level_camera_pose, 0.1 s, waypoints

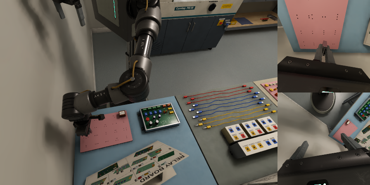R -286 300 626, 0 100 0, 88 0 -47, 110. L -240 714 266, -8 100 -1, 2 -1 -100, 11. Camera 813, 4 80 60, 100 -5 0
R429575406500600500588500453110 L440678317492600499502499400011

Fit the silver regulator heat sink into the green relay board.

L469678323495600505430500429008
